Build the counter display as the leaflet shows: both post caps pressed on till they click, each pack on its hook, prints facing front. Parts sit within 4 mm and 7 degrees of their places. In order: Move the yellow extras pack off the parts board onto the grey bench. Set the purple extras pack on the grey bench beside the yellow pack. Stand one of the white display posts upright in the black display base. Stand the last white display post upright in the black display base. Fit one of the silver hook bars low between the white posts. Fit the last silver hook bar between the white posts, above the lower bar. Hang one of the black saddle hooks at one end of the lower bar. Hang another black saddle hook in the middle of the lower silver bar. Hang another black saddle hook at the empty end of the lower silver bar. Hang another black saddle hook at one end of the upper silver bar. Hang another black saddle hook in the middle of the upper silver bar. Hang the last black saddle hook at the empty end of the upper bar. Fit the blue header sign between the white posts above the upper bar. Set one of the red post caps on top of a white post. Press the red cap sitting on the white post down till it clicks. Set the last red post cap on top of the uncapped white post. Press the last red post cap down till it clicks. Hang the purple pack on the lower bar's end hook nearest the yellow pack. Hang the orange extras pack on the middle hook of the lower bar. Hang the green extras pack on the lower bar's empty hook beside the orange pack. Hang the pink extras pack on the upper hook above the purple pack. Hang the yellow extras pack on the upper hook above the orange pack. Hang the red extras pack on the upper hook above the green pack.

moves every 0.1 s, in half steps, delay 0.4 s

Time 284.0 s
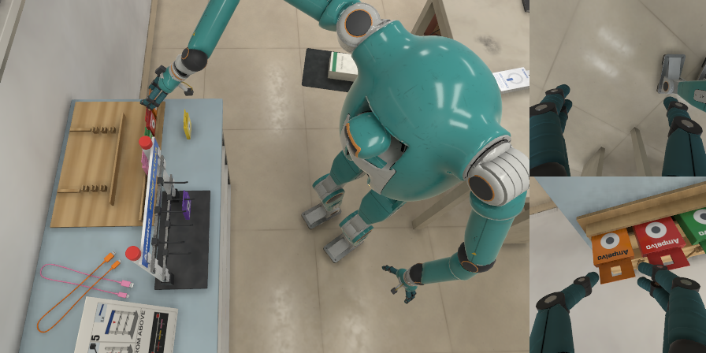C566 R415758432429570495492485402054t500464646i512536647m488536647e499675480 L645892305500600500446500584126t500575645i512426647m488426647e653759306

Rt500505500i500496500
Rt500504500i500496500
Ri500496500
Ri500496500
Rt500503499i500495499
Rt500504499
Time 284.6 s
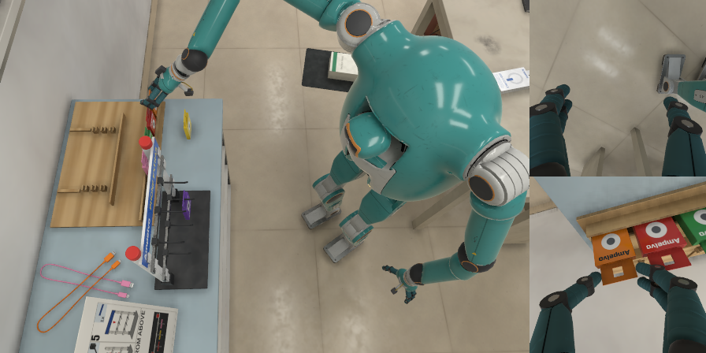C566 R415758432429570495492485402047t500469646i512532647m488536647e499675480 L645892305500600500446500584126t500575645i512426647m488426647e653759306

Rt500505499i500495499
Rt500505499
Rt500506499
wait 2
R500478500
R502458501
R508446502
R517446499
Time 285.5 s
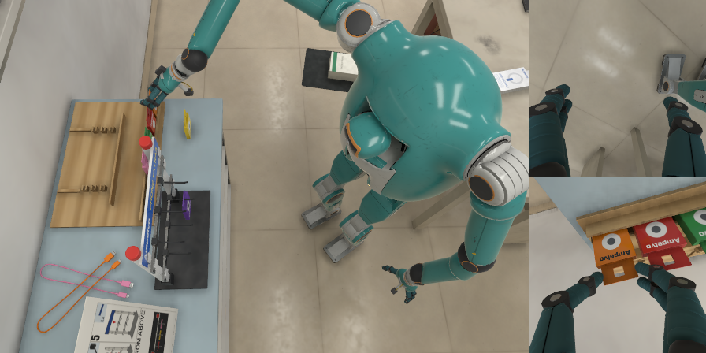C566 R415758432429570495492485402045t500472646i512532647m488536647e499675480 L645892305500600500446500584126t500575645i512426647m488426647e653759306

R539444495
R560444489
R572444476
R577444460
R577448452
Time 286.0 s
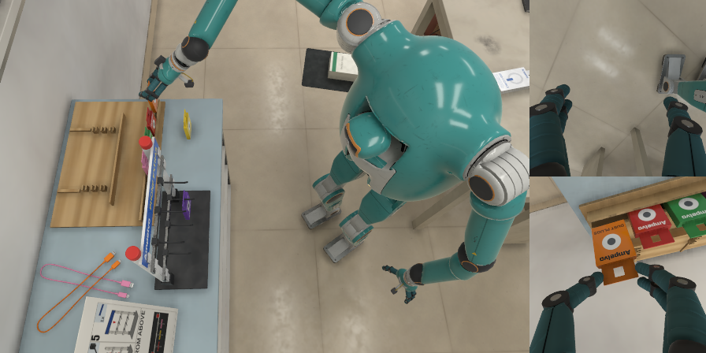C566 R420745432429570495492485401045t500472646i512532647m488536647e504668485 L645892305500600500446500584126t500575645i512426647m488426647e653759306

R576450449
R570460440
R564470425e468496467
R552490411
R537508403
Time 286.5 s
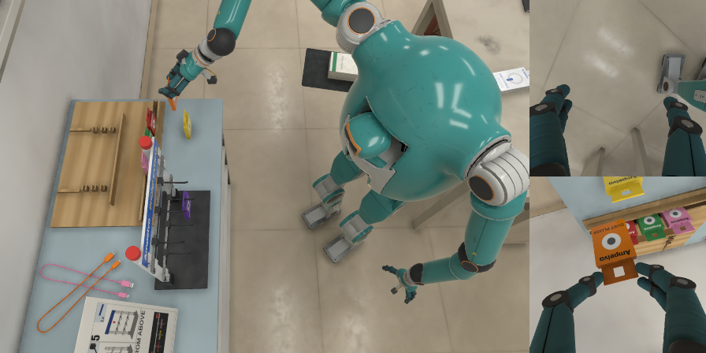C566 R440730422429570495492485401045t500472646i512532647m488536647e510663489 L645892305500600500446500584126t500575645i512426647m488426647e653759306

R528524400
R521524400
R520526399
R520528397e452526394
R520528397500498500500
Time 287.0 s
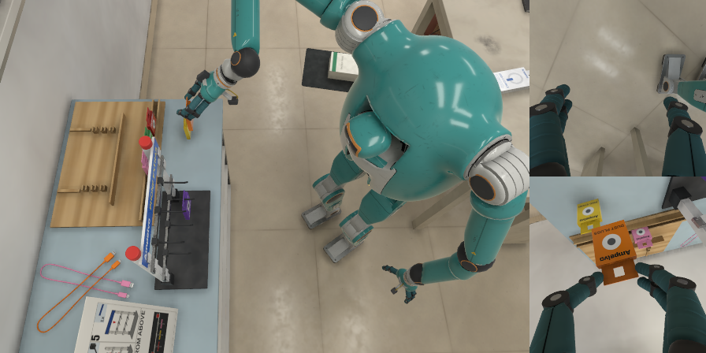C566 R454728398429570495492485401045t500472646i512532647m488536647e496666473 L645892305500600500447500585126t500575645i512426647m488426647e652759306

R521528402
R521526402
R521528402
R521528402e499526398
R521528400e507524398
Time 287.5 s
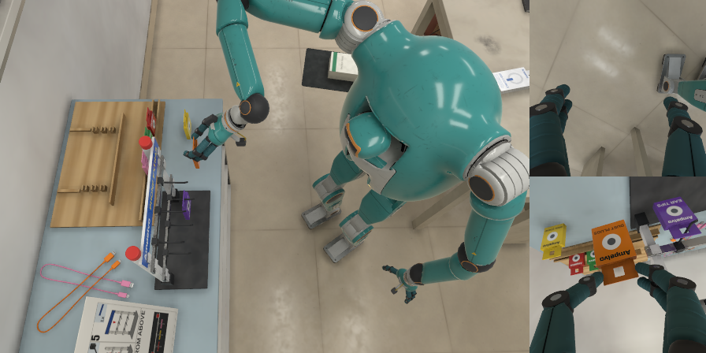C566 R459736371429570495492485401045t500472646i512532647m488536647e484675444 L645892305500600500446500584126t500575645i512426647m488426647e653759306

R520526399e515526400
R519526401e522528404
R519528401e527526408
R512524410
R489516438
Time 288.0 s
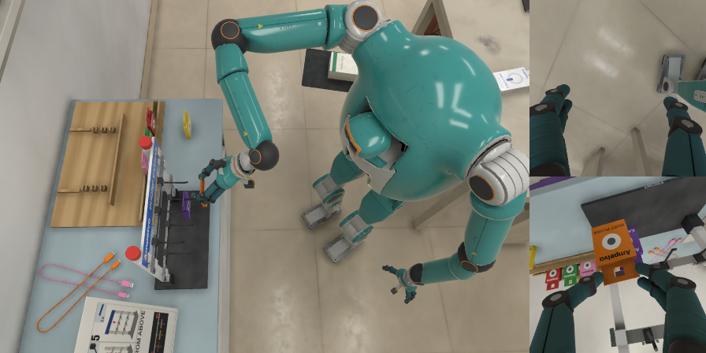C566 R465743343429570495492486401045t500472646i512532647m488536647e485683415 L645892305500600500447500584126t500575645i512426647m488426647e652759306

R470508468498498499500
R474504490
hold
hold
hold
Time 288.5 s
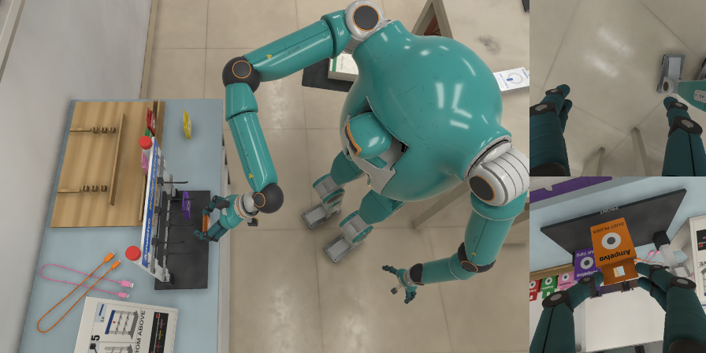C566 R464749324429570495492485401045t500472646i512532647m488536647e491688397 L645892305500600500446500584126t500575645i512426647m488426647e652759306

hold
R485500502
R470498504500502500500
R466498502
R467502499
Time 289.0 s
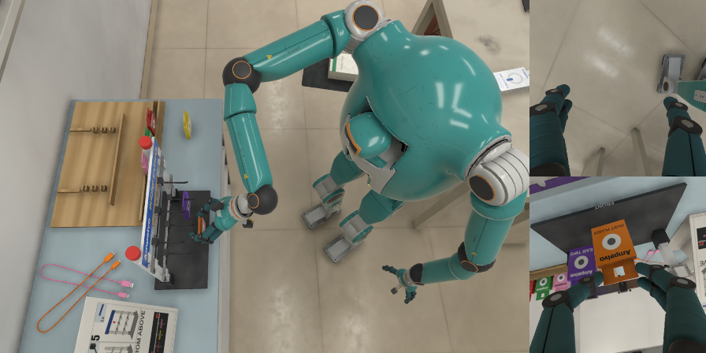C566 R463749323429570494493485401045t500472646i512532647m488536647e491688398 L645892305500600500446500584126t500575645i512426647m488426647e652759306

R465502498
R465502500
R477502499
R492504500
hold
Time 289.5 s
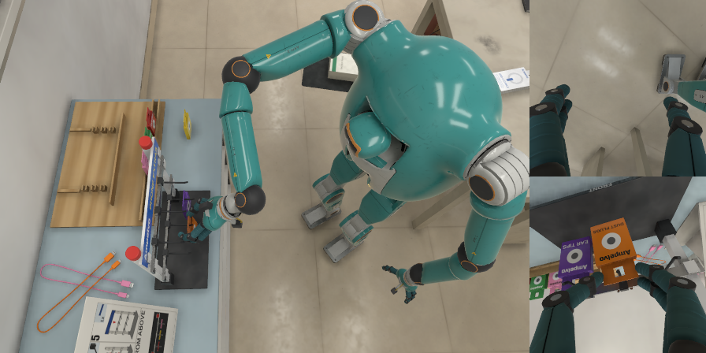C566 R454749324429571495492485401045t500472646i512532647m488536647e491689399 L645892305500600500446500584126t500575645i512426647m488426647e652759306

hold
hold
hold
hold
R502500501500502500500
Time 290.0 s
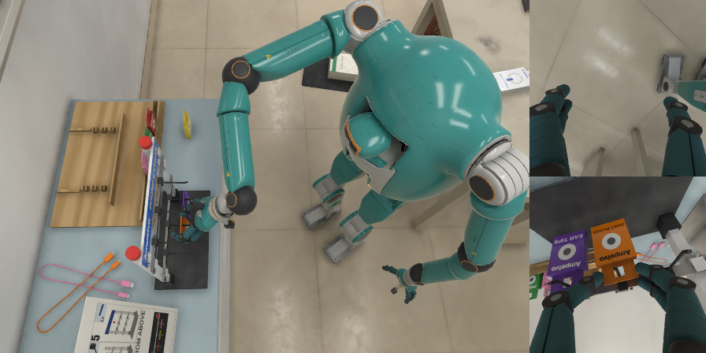C566 R451750323429570495492485401045t500472646i512532647m488536647e491689399 L645892305500600500446500584126t500575645i512426647m488426647e652759306

R504500501500504500500
hold
R500500500
hold
hold
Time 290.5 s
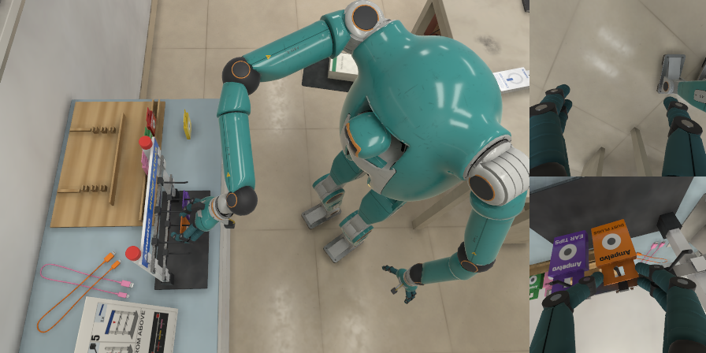C566 R452750324429570496491485402045t500472646i512532647m488536647e491689398 L645892305500600500446500584126t500575645i512426647m488426647e652759306

Rt500495500i500504500
hold
Rt500495501i500505501
Rt500495500i500503500
Rt500497500i500501500
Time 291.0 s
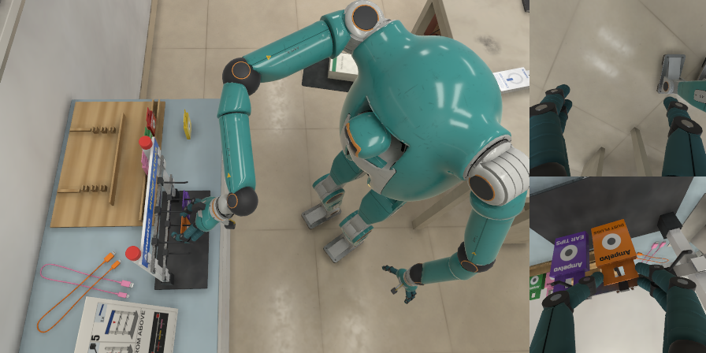C566 R452750324429570496490485402046t500471646i512532647m488536647e491689398 L645892305500600500446500584126t500575645i512426647m488426647e652759306

hold
hold
hold
hold
R518482501
R538464507
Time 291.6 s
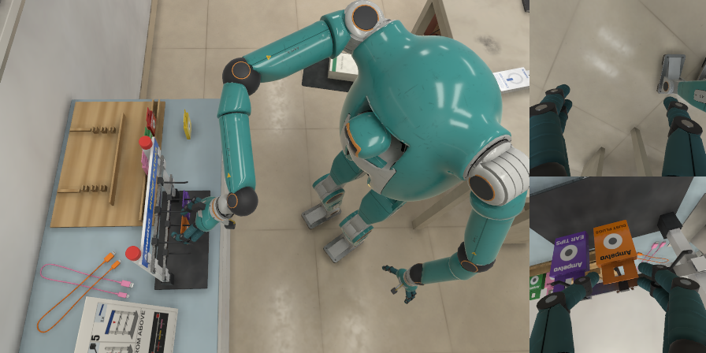C566 R452750324429570496490485402054t500465646i512536647m488536647e491689398 L645892305500600500446500584126t500575645i512426647m488426647e652759306

R541460529e486468525
R537470557e480470546
R525484583e475478570
R516494601
R509500611
R502500611
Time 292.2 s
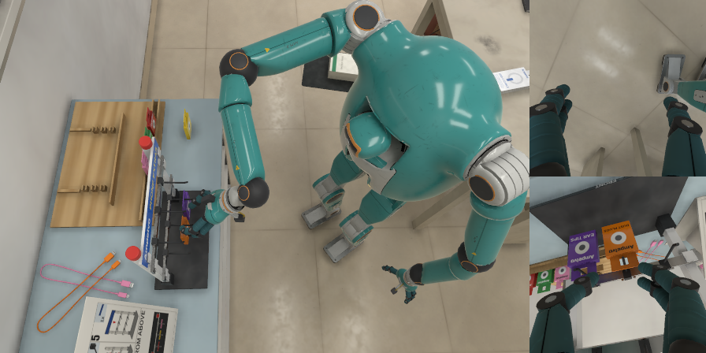C566 R460742330429570496491485402054t500465646i512536647m488536647e488684404 L645892305500600500446500584126t500575645i512426647m488426647e653759306

R486502609502500499500
R465502602e500480604
R443502592e507478596
R430504581500500500500e512484587
R421506577e514488579
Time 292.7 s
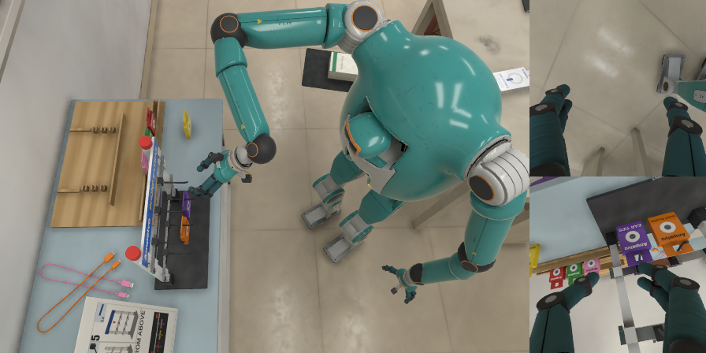C566 R461741359429570496491485402054t500465646i512536647m488536647e483680431 L645892305500600500446500584126t500575645i512426647m488426647e653759306

R416502571500498500500e517488568
R414504570e520490560
R417506569e519492549
R422516566
R430530559
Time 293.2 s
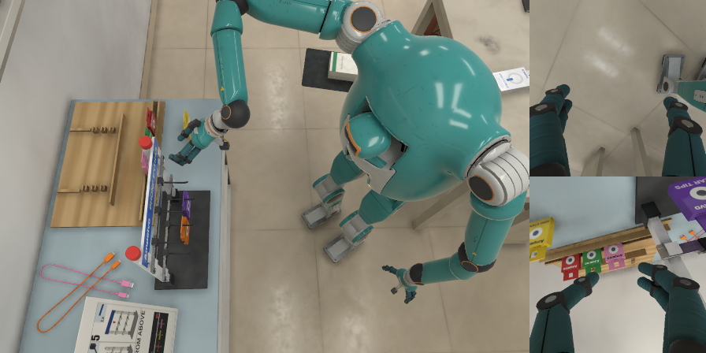C566 R442742381429571496491485401054t500465646i512536647m488536647e486676454 L645892305500600500446500584126t500575645i512426647m488426647e653759306

R452544534
R478552512
R493536502
R498510499
hold
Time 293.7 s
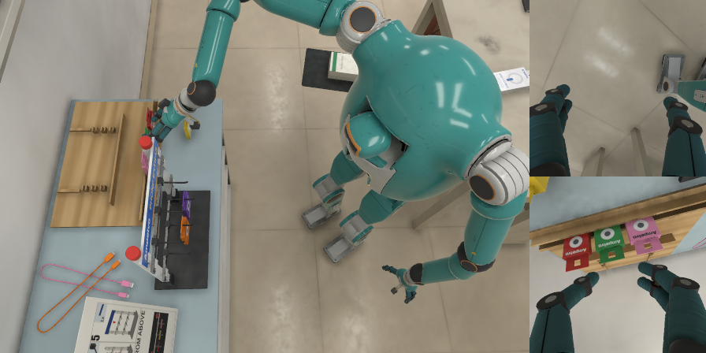C566 R422749396430571495492485401054t500465646i512536647m488536647e489677463 L645892305500600500447500584126t500575645i512426647m488426647e652759306

hold
hold
R487512500502500501500
R477522499
R475524499
R479520500
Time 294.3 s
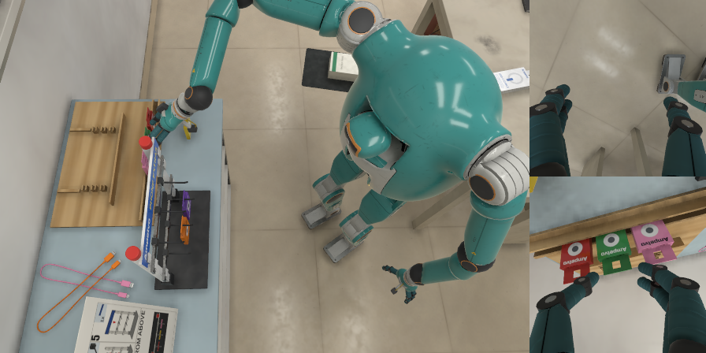C566 R421753397429571495492485401054t500465646i512536647m488536647e489680462 L645892305500600500446500584126t500575645i512426647m488426647e652759306

R487512500
hold
hold
R500500500
Rt500505500i500495500
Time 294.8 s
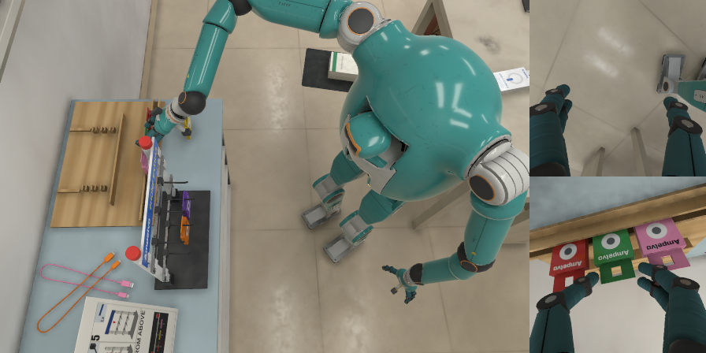C566 R416759397429571496492486401054t500465646i512536647m488536647e488683459 L645892305500600500446500584126t500575645i512426647m488426647e652759306

hold
Rt500505500
Rt500503500i500495500
hold
Rt500503499i500495499
Rt500505499i500495499
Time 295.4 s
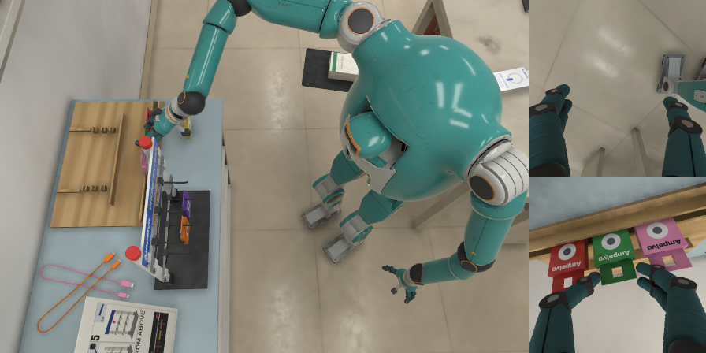C566 R416758397429571496492486401048t500469646i512532647m488536647e488683459 L645892305500600500446500584126t500575645i512426647m488426647e652759306

Rt500506499
Rt500506499i500495499
hold
Ri500495499
hold
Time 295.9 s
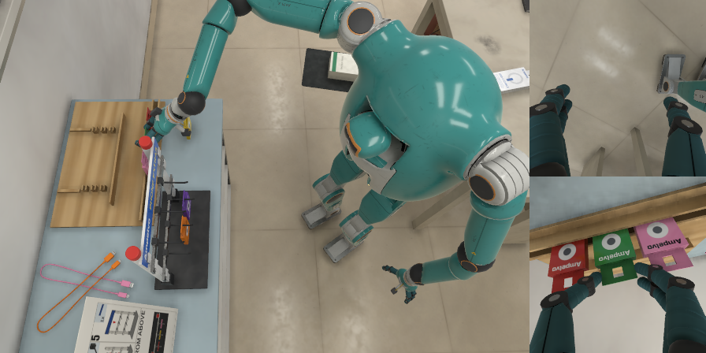C566 R416758397429571496492486401046t500470646i512531647m488536647e488683459 L645892305500600500446500584126t500575645i512426647m488426647e652759306

hold
R500478500
R502454501
R510442501e505464512
R523446499
R549452490
R573460478
